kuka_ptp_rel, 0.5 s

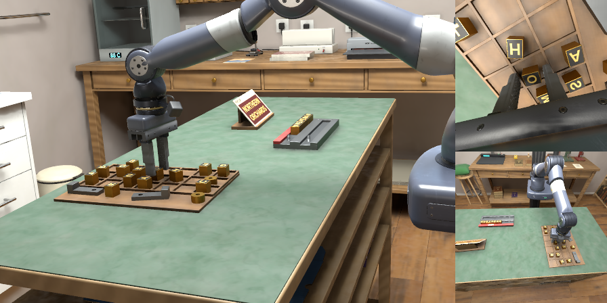R joints -10 71 36 0 74 14, 696 117 894, -1 0 -100, 7 100 0, 36. Torso joints 541. Base. Camera 13 1096 1243, 45 -86 -26, -89 -45 -6

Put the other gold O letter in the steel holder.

PTP_REL {A1 -0.01, A2 0.30, A3 -0.17, A4 -0.04, A5 -0.07, A6 0.02}
GRIP(0.0)
